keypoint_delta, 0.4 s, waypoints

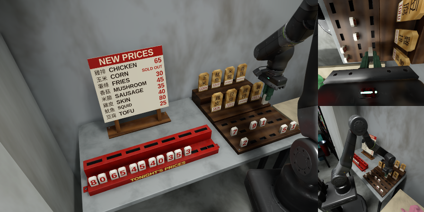R 470 580 790, 0 100 0, -33 0 94, 11. Base. Camera 685, -3 61 79, 100 5 0

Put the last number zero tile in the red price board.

R375500424495500510502500489 B500500500
